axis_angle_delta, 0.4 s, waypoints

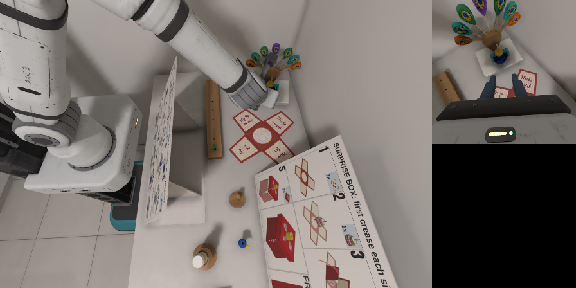R 628 145 123, 34 54 -77, 85 -53 1, 35. Camera 504 -273 636, -6 44 -90, 100 -1 -7

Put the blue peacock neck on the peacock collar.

position: -4.1 -16.2 -1.1; rotation: -0.10 0.02 0.99 21.6; gripper: 4.0
